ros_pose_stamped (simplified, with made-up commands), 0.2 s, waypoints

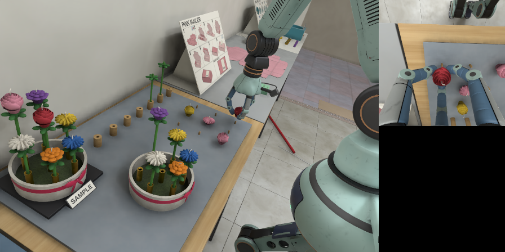R 300 -205 56, 0 -1 -100, 48 88 -1, 22, tips 0 -19 146, 16 9 146, -16 9 146. Base. Camera 186 638 512, 26 -79 -55, -89 -42 18
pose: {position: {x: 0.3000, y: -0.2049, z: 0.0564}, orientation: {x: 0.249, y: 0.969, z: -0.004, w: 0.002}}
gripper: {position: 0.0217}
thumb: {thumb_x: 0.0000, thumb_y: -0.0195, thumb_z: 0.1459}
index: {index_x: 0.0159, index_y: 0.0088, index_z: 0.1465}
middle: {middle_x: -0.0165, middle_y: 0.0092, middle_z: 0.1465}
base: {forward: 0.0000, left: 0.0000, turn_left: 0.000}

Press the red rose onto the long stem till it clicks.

pose: {position: {x: 0.3153, y: -0.1982, z: 0.0812}, orientation: {x: 0.255, y: 0.967, z: -0.004, w: 0.002}}
gripper: {position: 0.0069}
thumb: {thumb_x: 0.0000, thumb_y: -0.0153, thumb_z: 0.1442}
index: {index_x: 0.0089, index_y: 0.0050, index_z: 0.1435}
middle: {middle_x: -0.0089, middle_y: 0.0051, middle_z: 0.1431}
base: {forward: 0.0001, left: 0.0000, turn_left: 0.000}
